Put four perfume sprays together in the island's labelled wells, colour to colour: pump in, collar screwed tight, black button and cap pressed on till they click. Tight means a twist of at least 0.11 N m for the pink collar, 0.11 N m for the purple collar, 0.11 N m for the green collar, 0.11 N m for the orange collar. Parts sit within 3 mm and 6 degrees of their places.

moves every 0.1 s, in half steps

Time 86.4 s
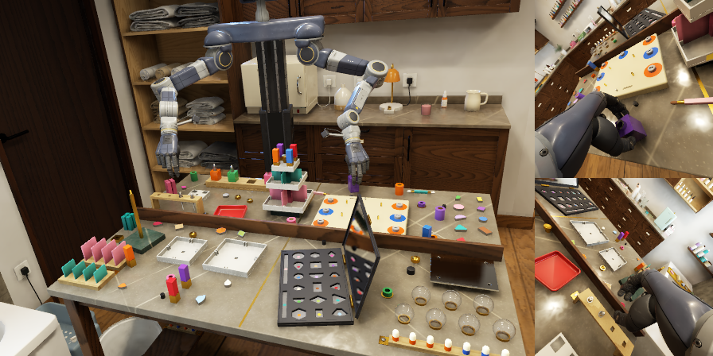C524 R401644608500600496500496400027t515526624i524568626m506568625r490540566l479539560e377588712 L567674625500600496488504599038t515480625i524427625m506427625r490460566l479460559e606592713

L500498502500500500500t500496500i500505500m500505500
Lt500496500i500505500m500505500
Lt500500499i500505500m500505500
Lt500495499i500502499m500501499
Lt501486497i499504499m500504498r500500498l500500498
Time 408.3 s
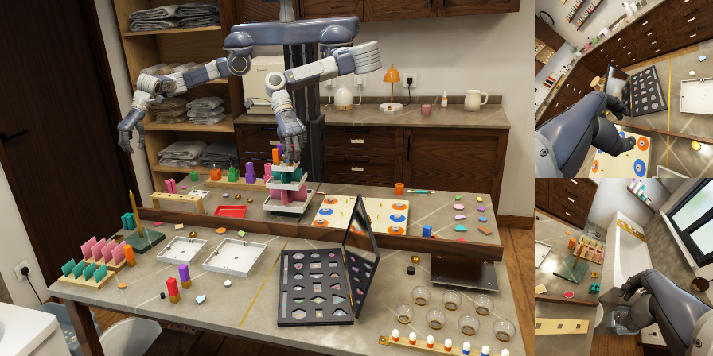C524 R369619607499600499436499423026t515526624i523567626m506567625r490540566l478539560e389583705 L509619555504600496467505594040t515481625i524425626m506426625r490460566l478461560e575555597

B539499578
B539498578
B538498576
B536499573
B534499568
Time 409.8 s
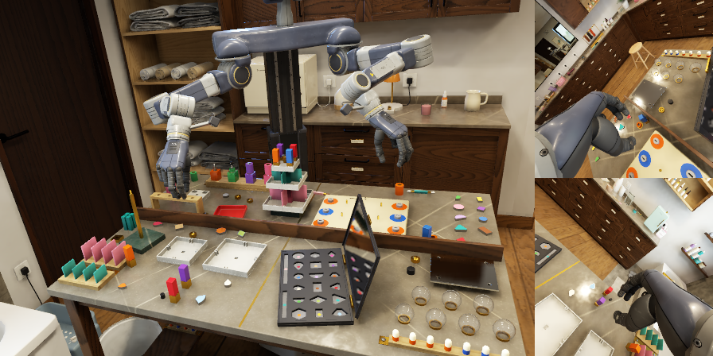C524 R430619511500600499482499402026t515526624i523567626m506567625r490540566l478539560e399583607 L578619534505600499425505566040t515481625i524425626m506426625r490460566l478461560e614555603

hold
hold
R501502502 L502504501
R501512504e501514498 L501512504e498516499
R501524504e501528496 L501524504e498528499
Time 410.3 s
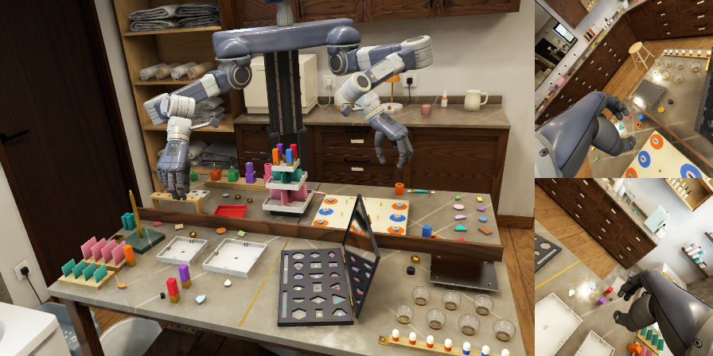C524 R430621510500600499482499402026t515526624i523567626m506567625r490540566l478539560e399585606 L578620534505600499425505566040t515481625i524425626m506426625r490460566l478461560e614556603

R501534502e504540495 L501536504e498540499
R502544501e503544497 L501546502e499548498
R501556502e502550499 L501556502e499554498
R501550502e502548499 L502550501e499548498
R501538502e503542497 L501540502e499542498
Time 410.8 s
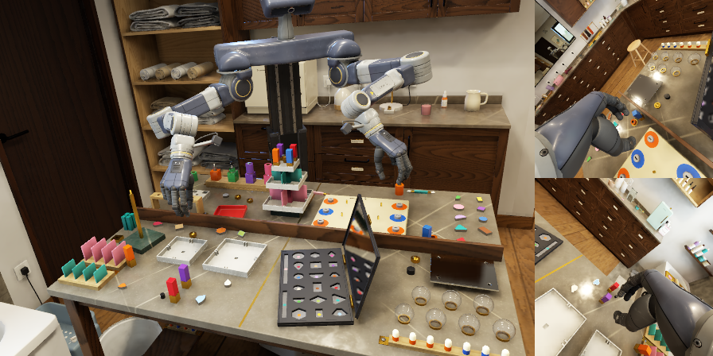C524 R430634510500600499482499402026t515526624i523567626m506567625r490540566l478539560e399597607 L578633534505600499425505566040t515481625i524425626m506426625r490460566l478461560e614569603

R501532502e501536496 L501534504e498538499
R501536504e501538496 L501536504e498540499
R501540502e501544496 L501542502e498544499
R501540502e503544497 L501542502e499546498
R501538502e503540497 L501538502e499542498
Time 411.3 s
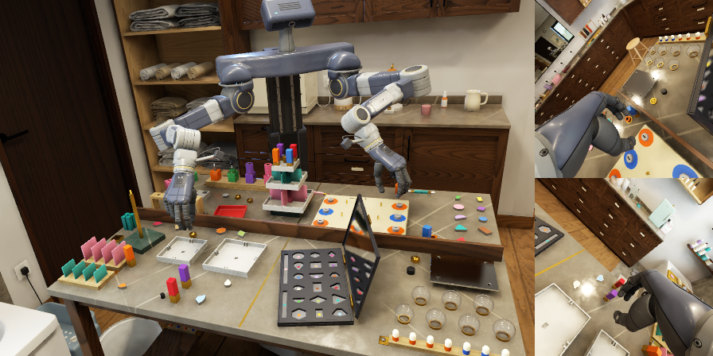C524 R430645511500600499482499402026t515526624i523567626m506567625r490540566l478539560e399608607 L578644534505600499425505566040t515481625i524425626m506426625r490460566l478461560e614580603

R501532502e501534496 L501532502e498536499
R501536502e501538496 L501538502e498540499
R501540502e501542496 L501542502e499544498
R501542502e503544497 L501542502e499544498
R499534502e501538496 L501534502e498538499
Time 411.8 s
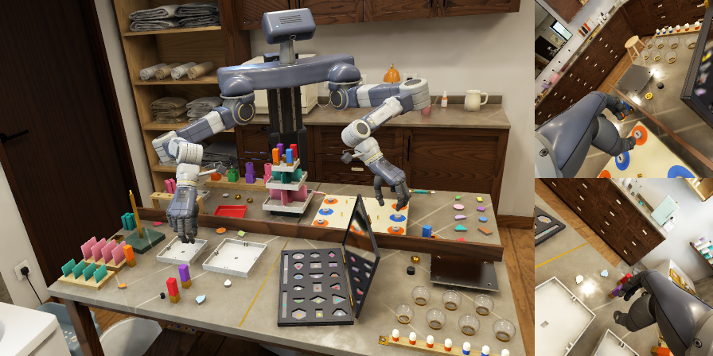C524 R430656511500600499482499402026t515526624i523567626m506567625r490540566l478539560e399619607 L578655534505600499425505566040t515481625i524425626m506426625r490460566l478461560e614591603

R499522502e500528494 L501522502e498532499
R501508502e502516494 L501508502
Re504506495
L501500502
hold
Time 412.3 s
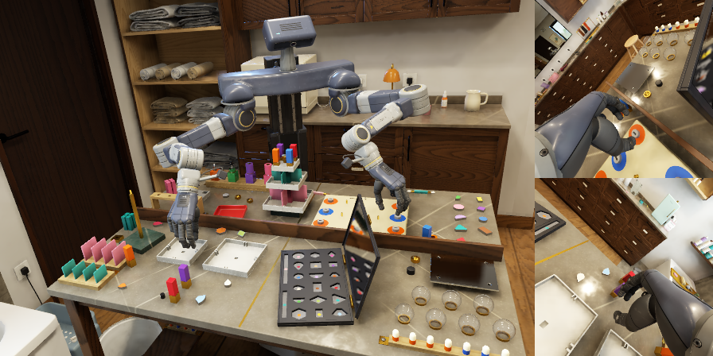C524 R430659510500600499482499402026t515526624i523567626m506567625r490540566l478539560e399623606 L578658534505600499425505566040t515481625i524425626m506426625r490460566l478461560e614595603

hold
L526498497500496500500
L554494493499492502500
L580490490498486501500e526498524
L595490489498484501500e526496526
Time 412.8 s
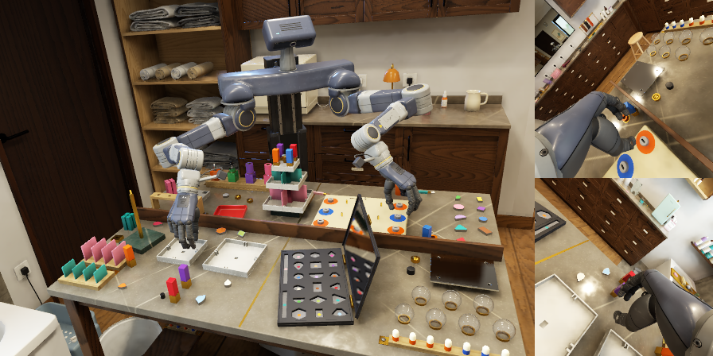C524 R430659510500600499482499402026t515526624i523567626m506567625r490540566l478539560e399623606 L585658533505600499422504562040t515481625i524425626m506426625r490460566l478461560e618595607

L600492486498484501500e526502526
L594498486499484502500e518506518
L570520489499488502500e512516510
L545544497498492499500e506526502
L521564498498496499500e501536496
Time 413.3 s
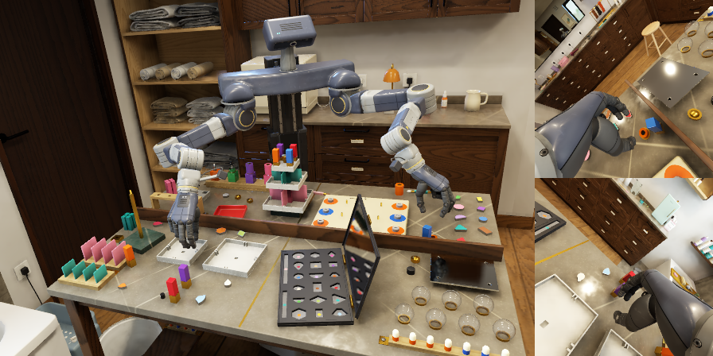C524 R430659510500600499482499402026t515526624i523567626m506567625r490540566l478539560e399623606 L609661529504600498414504551040t515481625i524425626m506426625r490460566l478461560e623598612

L508576500e498542493
L501572502e496540493
L501558502e493530489
L499532502e492516491
Le495508494
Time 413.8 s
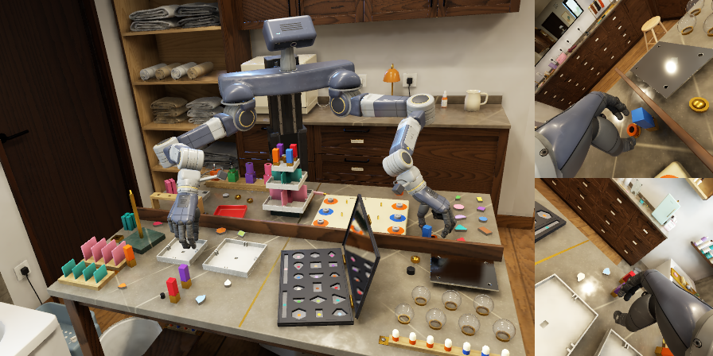C524 R430659510500600499482499402026t515526624i523567626m506567625r490540566l478539560e399623606 L610678529504600498414504550040t515481625i524425626m506426625r490460566l478461560e622606610

hold
hold
L498510506
L495520509t500495500i499506500m500504500
L496524507t500494500i499507500m500505500
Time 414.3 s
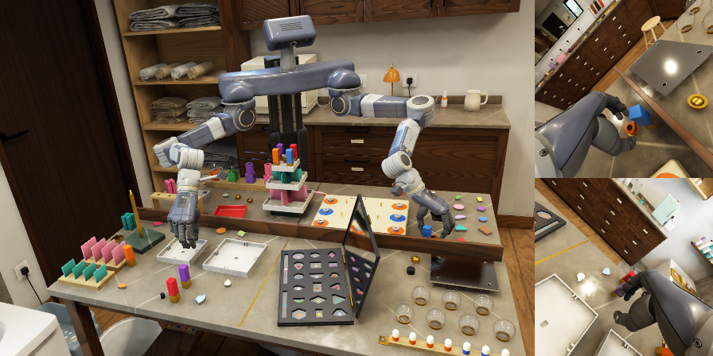C524 R430659510500600499482499402026t515526624i523567626m506567625r490540566l478539560e399623606 L610680529504600498414504550039t515480625i524426626m506426625r490460566l478461560e622607610

L499522504t500494500i500508500m500505500
L499514504500498500500t500495500i500508500m500505500
Lt500495500i500507500m500505500
Lt500495500i500508499m500505500
Lt500494500i500508499m500505500
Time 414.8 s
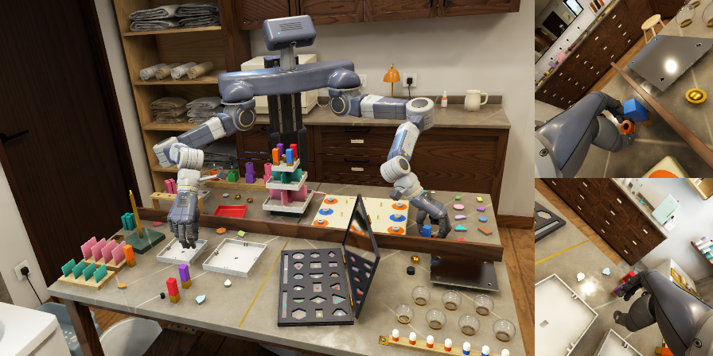C524 R430659511500600499482499402026t515526624i523567626m506567625r490540566l478539560e399623606 L609683530504600498413504549022t515473625i524438626m506435625r490460566l478461560e622609610

Lt500499499i500502499m500505500
L504502501m500505500
Lm500505500
Lt501494499i499503499m500501499
R498498499 L501496502t501486497i499506499m500503498r500500498l501499498
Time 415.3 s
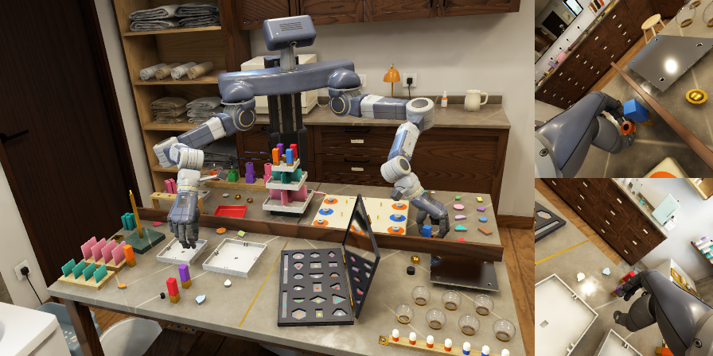C524 R430659510500600499482499402026t515526624i523567626m506567625r490540566l478539560e399623606 L609683530504600498413504549020t515474624i524439625m506440626r490460566l478461560e622609610

R484496483500504500500 L501476502t502480495i499508498m500505497r500500497
R470492460498508499500 L501448502t502480494i498510497m500508496l501500497e504470501
R454490438498510501500 L499422502t501482495r500500497l501500497e505456506
R441488424498512501500 L497404503500502500500i498511496r500500497e504450507
R436488421496514501500 L487408509500504500500r500500497l500500498e502454507
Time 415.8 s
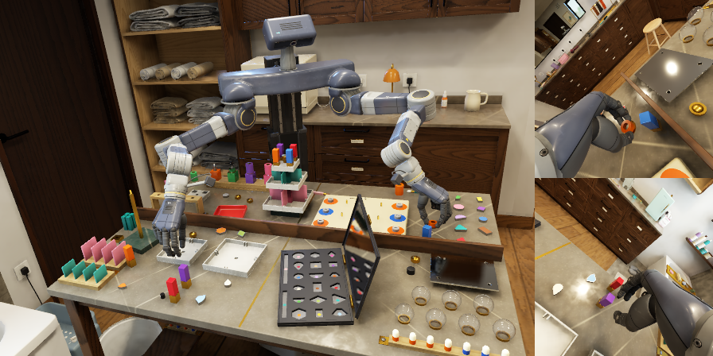C524 R422658500499600498476498403026t515526624i523567626m506567625r490540566l478539560e403620598 L609670530504600498413504549017t515471624i524439626m506439625r490460562l479461556e623601612

R441496426496514501500 L472424519500506500500r500500497l500500498e500460506
R454514443497512503500 L452446529500508500500e499472504
R470540462497508503500 L434468541500510500500t502482495i498509497r500499497l500499498e498480501
R483564480498504501500 L421486549500514500500e493486496
R493578494 L411494553500516500500e490490491
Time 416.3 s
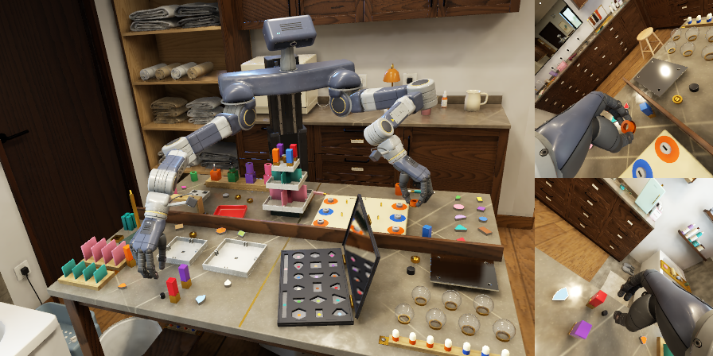C524 R410665483499600497466496406026t515526624i523567626m506567625r490540566l478539560e412620589 L595655538504600497418505557017t514471624i524440625m506440625r490459558l479460553e623592613

R498574501 L406498549502516501500r499499498l500499498e483498480
R501560502 L405498545502516501500e475498472
R501534502 L406498537502516501500e468500466
L406498528500516500500e463500462
R501498502 L405498518500516500500r500498499l500499500e453506455
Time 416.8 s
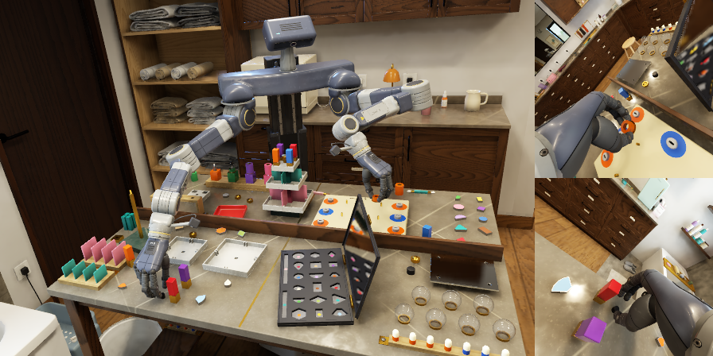C524 R409678483499600496466496406026t515526624i523567626m506567625r490540566l478539560e414626589 L568654549504600497428505569017t514471624i524440625m506440625r490458556l478459551e616592606

L403498509499516502500e445502454
L402498498501516502500
L401498489502518501500
L401498481500518500500e423508456
L401498477499516502500e420504462
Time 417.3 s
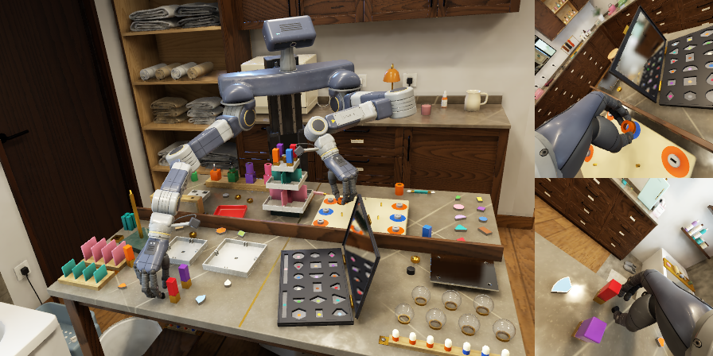C524 R409678483498600496466496406026t515526624i523567626m506567625r490540566l478539560e414626589 L541654547503600497440504580017t514471624i524440625m506440625r490457555l478458551e598593593

L402498473499516502500e416504467
L405498474500516500500
L421498479498514499500
L442498485498510501500
L471498491
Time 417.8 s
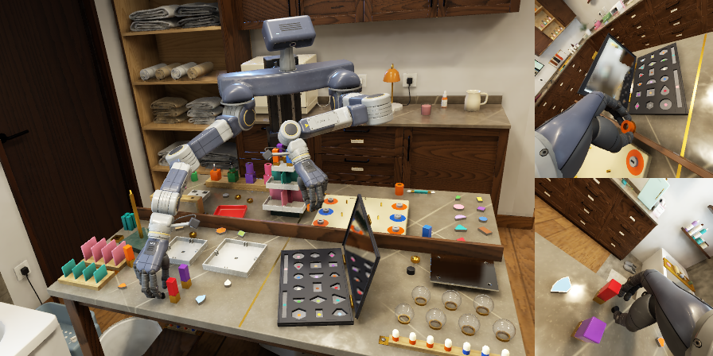C524 R409678483499600496466496406026t515526624i523567626m506567625r490540566l478539560e414626589 L517654540503600497451504587017t514471624i524440625m506440625r490457555l478458551e579595587

hold
L501498502
hold
hold
hold
R503496505
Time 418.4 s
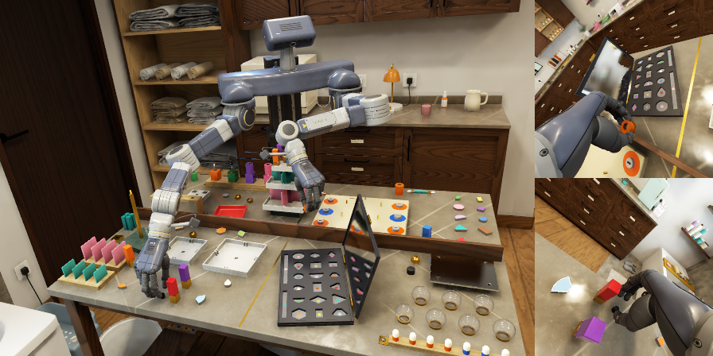C524 R409678483499600496466496406026t515526624i523567626m506567625r490540566l478539560e414626589 L516654540502600496451504587017t514471624i524440625m506440625r490457555l478458551e578595586

hold
hold
hold
R503506509
R502514513498500499500t500505500i500495500m500496500
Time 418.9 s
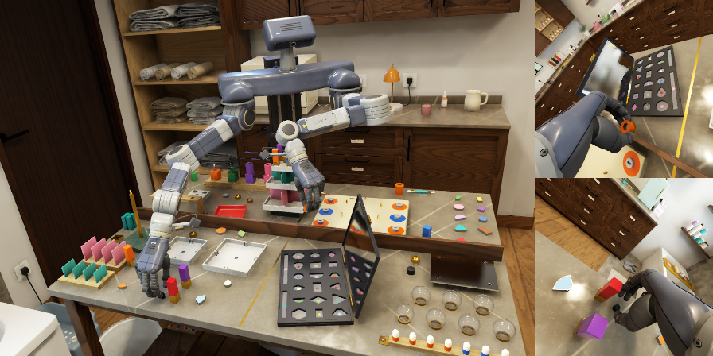C524 R409679484499600496466496406026t515526624i523567626m506567625r490540566l478539560e414626589 L516654540502600496451504587017t514471624i524440625m506440625r490457555l478458551e578595586

R501518511t500506500i500494500m500495500
R500518508i500494500m500495500
R503512505t500505500i500494500m500495500
Rt500505500i500494500m500495500 Lt503482495
Rt500505500i500494500m500495500
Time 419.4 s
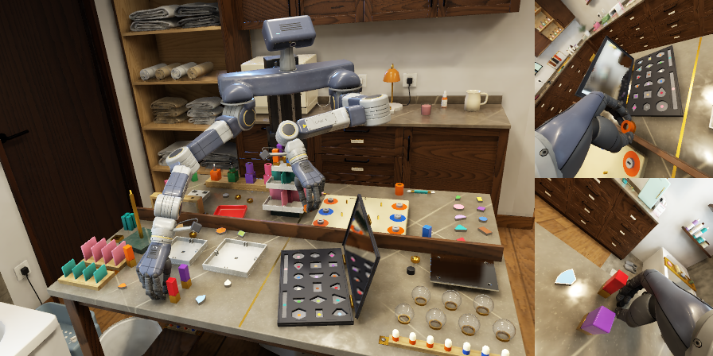C524 R409683485499600496466495406009t515534625i524557626m506559625r490540566l478539560e413629591 L516654540502600496451504587017t515471624i524440625m506440625r490457555l478458551e578595586

Rt500505500i500493500m500495500
Rt500501500i500494500m500494500
Rt501504499i499497499m500498499
Rt501508497i499498498m500498498r500500497l501501498
Ri499499498
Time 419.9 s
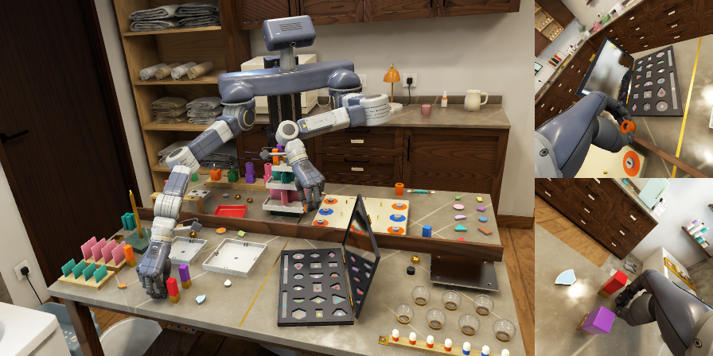C524 R409683485499600496466495406004t515535625i523552626m506557625r490540565l479539559e413629591 L516654540502600496451504587017t515471624i524440625m506440625r490457555l478458551e578595586

Rt501510498i500498499m500496499r500500497l501500497
Rt501508499r500500497l500500498
Rl500500498
Rr500501498
Rm499495498l500501499 Li498510497m499506498
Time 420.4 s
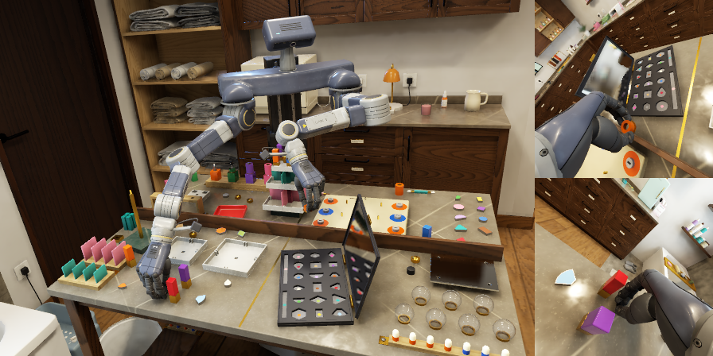C524 R409683485499600496466495406004t515536625i524553626m507557626r490541561l479539556e413629591 L516654540502600496451504587017t515471624i524440626m506440625r490457555l478458551e578595586

hold
Rt501505498i499497499m500496498
Rt500502500i500499500m500499500
Rt500499500i500501500m501501500l500499500
Rt500498500i500502500m500503500
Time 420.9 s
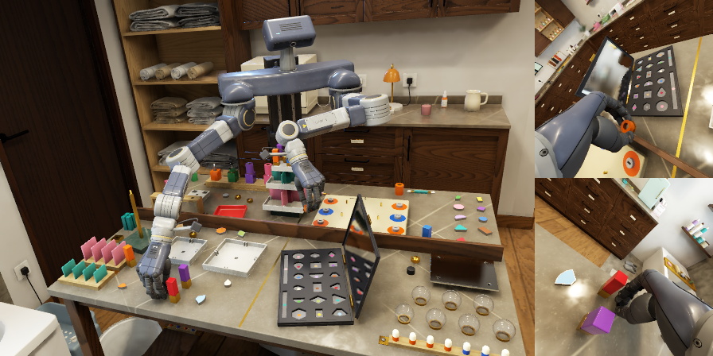C524 R409683485499600496466495406006t515535626i524554626m507558627r490541561l478540555e413629591 L516654540502600496451504587016t515471624i524439626m505439625r490457555l478458551e578595586

Rt500497500i500504500m500504500
Rt500496500i500505500m500505500 Lt501483495
Rt500492499i499512499m500508499r500500502l501500502
R501498504t500494499i499509499m500505499r500499503
R498498506t500507499i500496500m500493499r500499505l501500504
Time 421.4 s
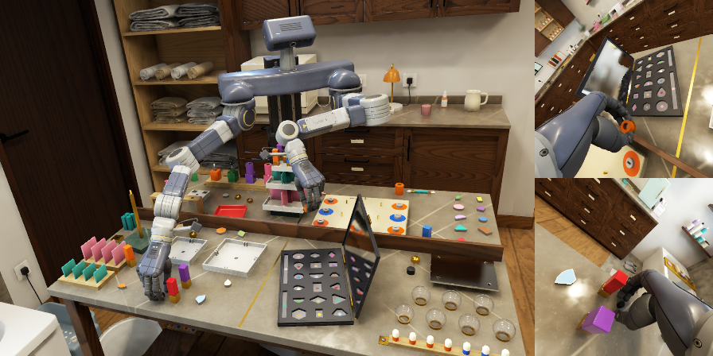C524 R409683485499600496466495406022t515528625i524564625m507566626r490541562l479539557e413629591 L516654540502600496451504587016t515471624i524440626m505439625r490457555l478458551e578595586

Rt500508500i500495500m500494500
Ri500493500m500494500
Rt500506500i500492499m500494500
Rt500506500
Rt500501499i500499499m500494499
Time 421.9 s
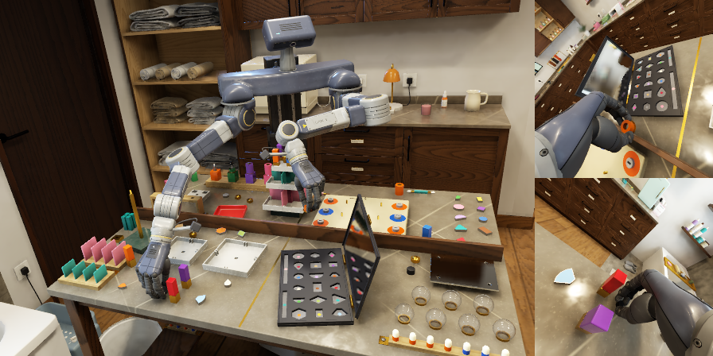C524 R409683485499600496466495406005t514536626i525555626m507557626r490540566l479539559e413629591 L516654540502600496451504587016t515471624i524440626m505439625r490457555l478458551e578595586

Rt501506498i499497499m500498499
Rt502510497i498496499m499498498r500500498l500500498
Rt501509498i499496499r500500497
Rt501507498l500500497
Rt501506498i499495498r500500497
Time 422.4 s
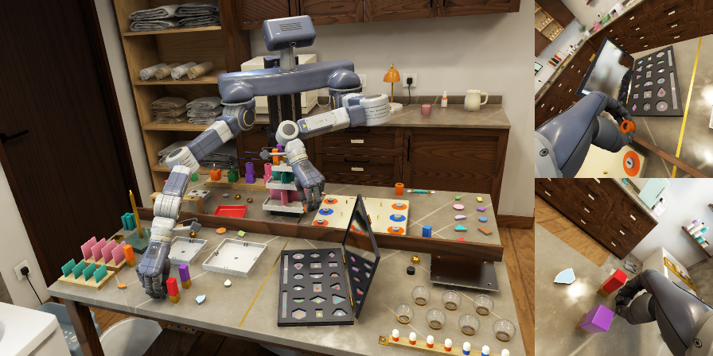C524 R409683485499600496466495406004t515537625i524556626m506557625r490540563l479539557e413629591 L516654540502600496451504587016t515471624i524440626m505439625r490457555l478458551e578595586

Rr500501498l500501498 Lt500483495i498511496
Rr500501498
hold
hold
hold
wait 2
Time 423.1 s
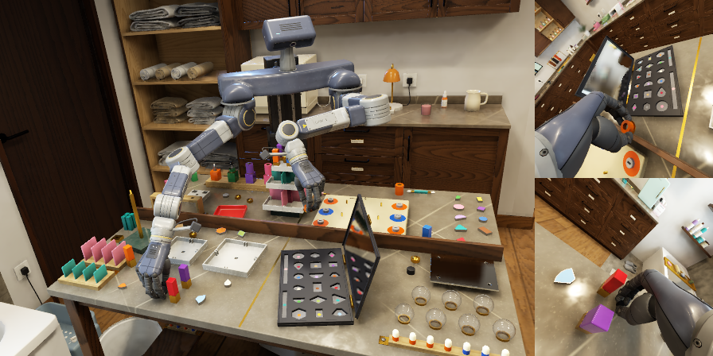C524 R409683485499600496466495406005t515537625i524556626m506557625r490541561l478540555e413629591 L516654540502600496451504587016t513471624i525440626m505439625r490457555l478458551e578595586

R501470502
R501440502
R503412503e489458495
R503398505e490450493 Lt503483495m500507497
R504392507e492448491
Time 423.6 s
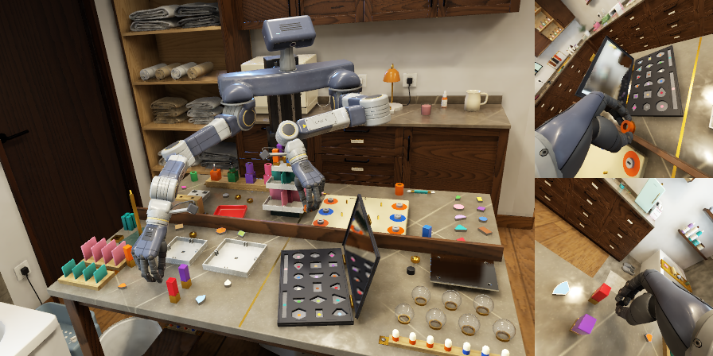C524 R409666485499600495466495406005t515537625i524556626m506557625r490541561l478540555e410621591 L516654540502600496451504587016t513471624i525440626m505439625r490457555l478458551e578595586

R510396507500498500500e496452493
R529410515500494500500e494462500
R548428527500490500500e490474505
R570448538500484500500e486484511
R585464544500480500500t501507498r500500499l501500499
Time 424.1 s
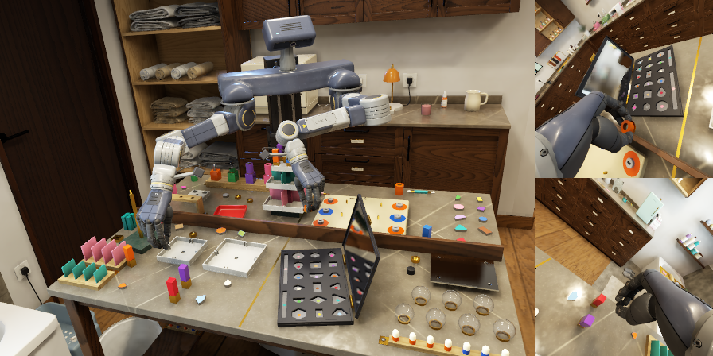C524 R417645489499600495471495404005t514537625i524556626m506557625r490541561l478540555e406612593 L516654540502600496451504587016t514471624i525440626m505439625r490457555l478458551e578595586

R594474549502480501500r500501499
R600476550502478501500t501508498r500501498
R602476551500478500500i498495498l500500499e500496500
R599478552501478498500e500494500
R597478552501478498500e507494492
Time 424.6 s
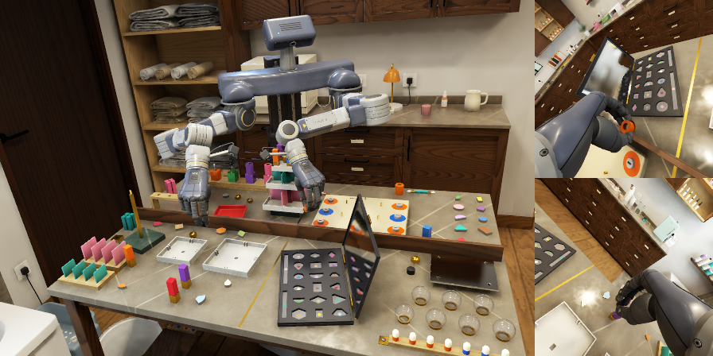C524 R445638503499600495493495400004t514537625i524556626m506557625r490542559l479540554e405611595 L516654540502600496451504587016t514471624i525440626m505439625r490457555l478458551e578595586

R598476550500478500500e510494488
R598476550502478501500e513488483
R596476549502478501500e519484478
R582480541501482498500
R560484530501488498500
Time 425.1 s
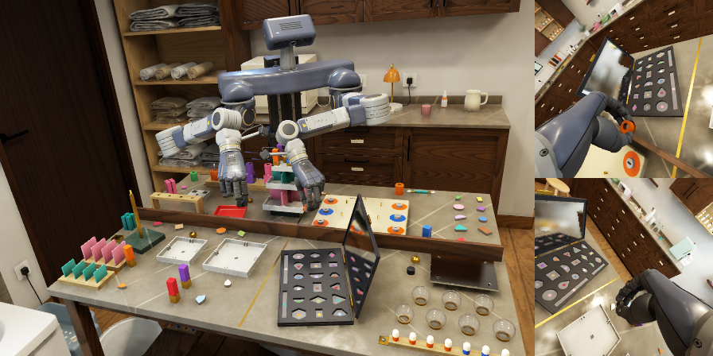C524 R468632515500600495512495401004t514537625i524556626m506557625r490542559l479540554e408608591 L516653540502600496451504587016t514471624i525440626m505439625r490457555l478458551e577595586

R532494518500494500500
hold
R501498502
hold
hold
R501492502 L503492503
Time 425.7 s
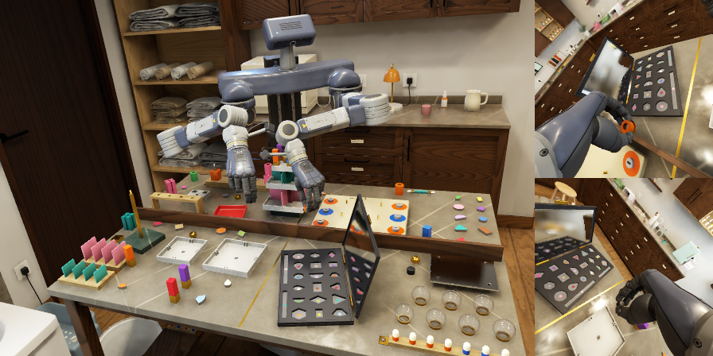C524 R474631518501600495516495401004t514537625i524556626m506557625r490542559l479540554e409608590 L516654540502600496451504587016t514471624i525440626m505439625r490457555l478458551e577595586

R501480502e501480498 L503480503e500480500
R501466502e500464500 L501468502e500466500
R501456502e500456500 L501456502e498456499
R501450504e502452499 L501450502e500454500
R501440502e503448497 L501440502e500450500
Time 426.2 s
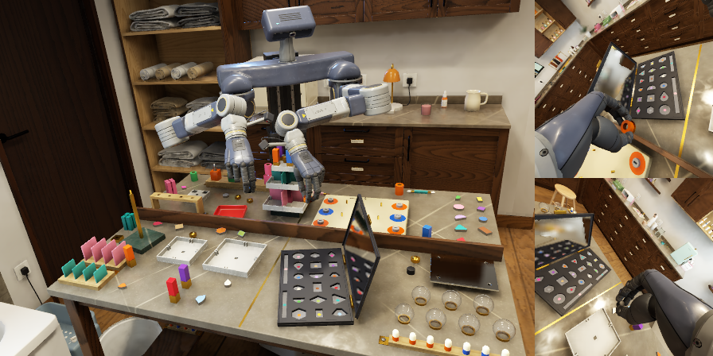C524 R474623518501600495516495401004t514537625i524556626m506557625r490542559l479540554e409599590 L516646540502600496451504587016t514471624i525440626m505439625r490457555l478458551e577585586

R501444502e503452497 L501444502e500452500
R503450503e503454497 L501450502e500454500
R503454503e502456499 L501454502e500456500
R501454502e502456499 L501454502e500456500
R501454502e502456499 L503454503e500456500
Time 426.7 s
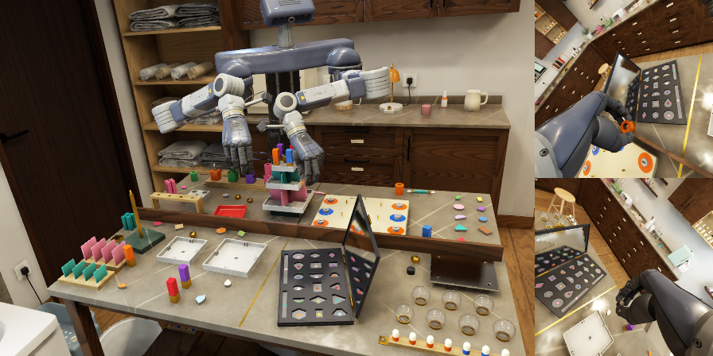C524 R474608518500600495516495401004t514537625i524556626m506557625r490542559l479540554e409585590 L516630540502600496451504587016t514471624i525440626m505439625r490457555l478458551e577572587

R501454502e502456499 L503454503e500458500
R503458503e502460499 L501458502t504483495i497511496e500460500
R503458503e502460499 L501460502e498460499
R501456502e502458499 L501458502e498460499
R501458502e502460499 L501460502e500462500
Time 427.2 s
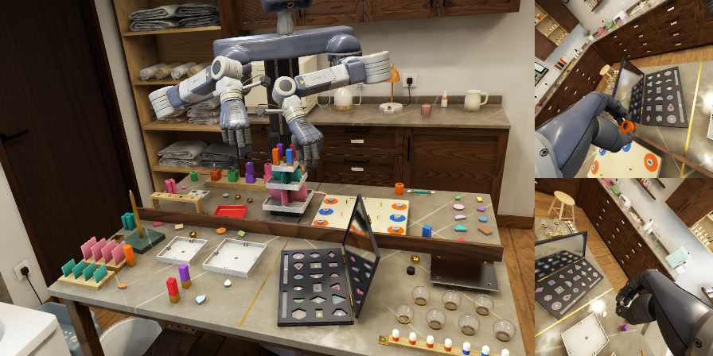C524 R474596518501600495516495401004t514537625i524556626m506557625r490542559l479540554e409573590 L516619540502600496451504587016t516471624i524440626m505440625r490457555l478458551e577560587

R501468504t500508497e500468500 L501468502e500466500
R503482505e500480500 L503482503t501482495e498478499
hold
hold
hold
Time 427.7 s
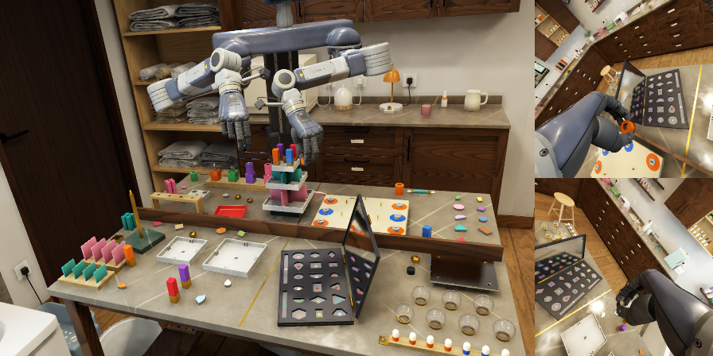C524 R474592518501600495516495401004t513537624i524556626m506557625r490542559l479540554e409569590 L516615540502600496451504587016t515471625i524440626m505440625r490457555l478458551e577555587

L501496502
hold
B498499498
R501498502 B492498493
B482495486
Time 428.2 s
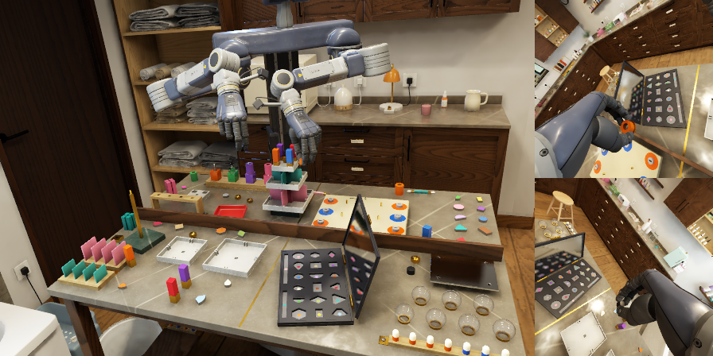C524 R473592519500600495515495401004t513537624i524556626m506557625r490542559l479540554e408569592 L515615540502600496452504588016t515471625i524440626m505440625r490457555l478458551e576555587

Rt502507498 Lt500482495 B472492478
B463489471
B455487464
B448485459
B443484454
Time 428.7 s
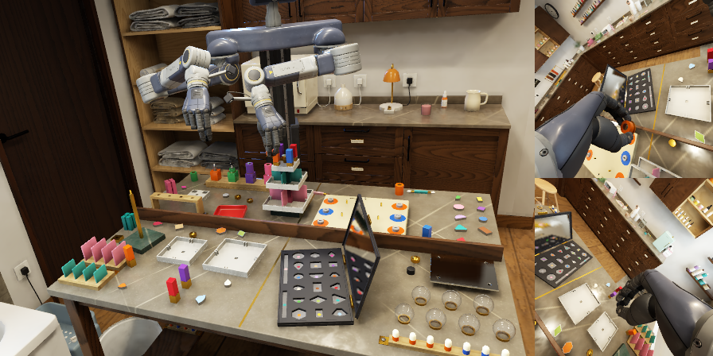C524 R442592550500600495501495400004t514537624i524556626m506557625r490542559l479540554e390569625 L487614565501600496464504593016t513471625i523440625m505439625r490457555l478458551e557555600

B440483451
B437483449
B436483448
B436483449
B438483451
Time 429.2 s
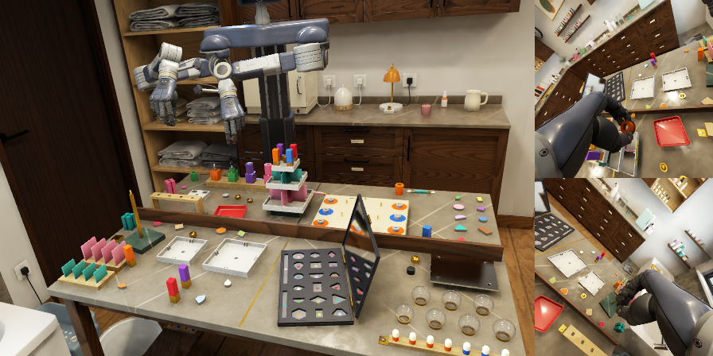C524 R406592599499600495482495402004t514537624i524556626m506557625r490542559l479540554e371569682 L453614605501600496483504598016t513471625i523440625m505439625r490457555l478458551e529555626

B442484453
B447485457
B454487463
B462489469
B470491475
